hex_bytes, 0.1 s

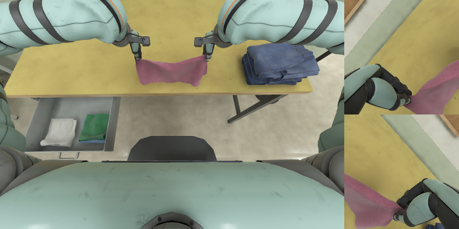R 125 336 337, -1 100 -7, 0 7 100, 0, tips 8 33 104, 17 40 104, 2 46 105. L -125 336 340, 0 100 -7, 0 -7 -100, 0, tips 11 -34 104, 19 -41 105, 3 -40 105. Base. Head 0 63. Camera 1323, 0 95 32, 100 0 0

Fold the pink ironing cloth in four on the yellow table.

7FE7B183A87F8007E8FFF8008008008008008008008008007FF8478337807FE803FFF800800800800800800800800800800800800800800
